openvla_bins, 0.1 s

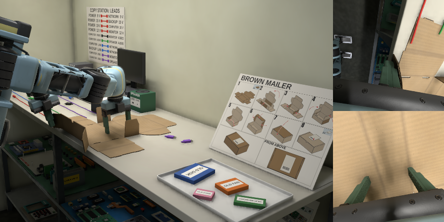R -200 69 1553, 5 95 31, 80 -22 56, 89. L -483 53 1578, 18 90 40, 77 -38 50, 0. Base. Camera 495, 1 -96 -26

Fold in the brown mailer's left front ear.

128 128 128 128 128 128 209 132 127 134 128 128 128 35 128 128 128
